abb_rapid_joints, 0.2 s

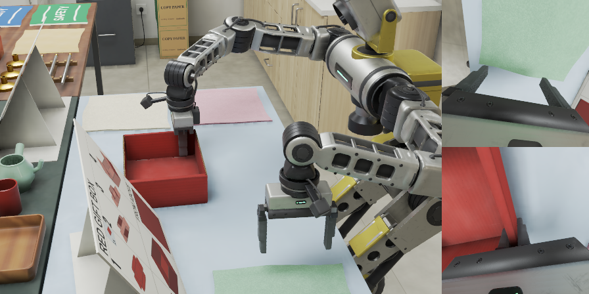R joints 101 3 -103 60 -75 87 -125, 525 -1 29, -1 -3 -100, 0 -100 3, 9. L joints 95 86 -80 98 -88 105 -83, 366 478 73, -1 1 -100, 100 -9 -1, 110. Torso joints 230. Base. Camera 639 1300 739, -14 -87 -48, -99 16 -1
T_ROB_R: MoveAbsJ [101.1,2.9,-102.7,59.5,-75.2,87.0,-125.0], vmax, fine, tool0;
T_ROB_R: g_MoveTo 9.1;
T_ROB_L: MoveAbsJ [94.9,86.0,-80.3,98.2,-87.9,104.9,-82.7], vmax, fine, tool0;
T_ROB_L: g_MoveTo 110.0;
Set_torso [229.5];
Set_base [0.0,0.0,0.0];

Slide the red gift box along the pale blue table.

T_ROB_R: MoveAbsJ [101.2,3.1,-102.7,60.1,-75.2,87.0,-124.7], vmax, fine, tool0;
T_ROB_R: g_MoveTo 6.4;
T_ROB_L: MoveAbsJ [94.9,86.2,-80.2,98.5,-87.8,104.9,-82.7], vmax, fine, tool0;
Set_base [32.8,0.0,0.0];
